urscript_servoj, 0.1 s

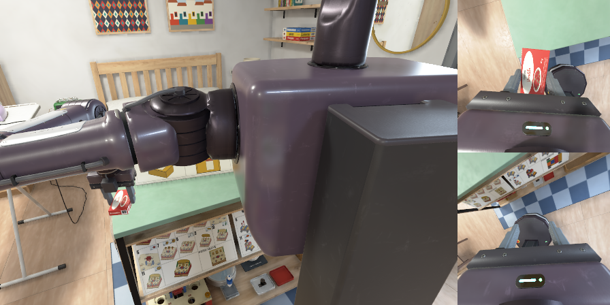R joints 107 67 -116 138 -66 -9 158, 343 -201 157, 18 17 -97, 0 -98 -17, 62. L joints 100 108 -107 124 -74 -9 105, 322 430 150, 21 0 -98, 0 -100 0, 51. Torso joints 760. Base. Camera -329 184 613, 89 -10 -45, -12 -99 -2
servoj([1.8600, 1.1777, -2.0239, 2.4074, -1.1499, -0.1581, 2.7576]) # right
rq_move(110) # right
servoj([1.7440, 1.8796, -1.8659, 2.1583, -1.2903, -0.1592, 1.8243]) # left
rq_move(136) # left
set_torso([0.760])
set_base([0.000, 0.000, 0.0000])

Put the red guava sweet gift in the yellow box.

servoj([1.8595, 1.1787, -2.0243, 2.4061, -1.1492, -0.1576, 2.7558]) # right
servoj([1.7443, 1.8781, -1.8652, 2.1583, -1.2915, -0.1588, 1.8257]) # left
rq_move(157) # left
set_base([0.017, -0.065, 0.0518])
